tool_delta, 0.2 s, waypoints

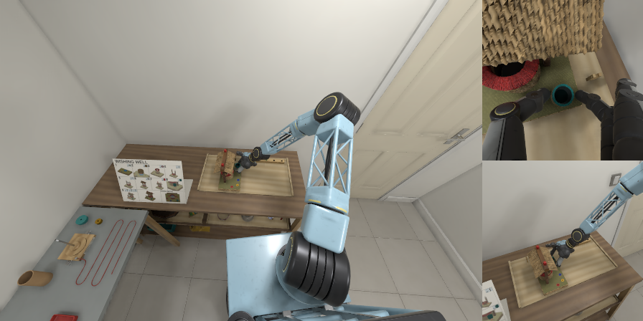R -20 938 742, -52 80 30, 35 -12 93, 46, tips 0 -36 175, 30 106 172, 0 34 178, -30 103 173. Camera 998, 0 76 64, 100 0 0

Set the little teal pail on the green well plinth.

R500500500500500500517t500487500i500510493m500506500r500519487
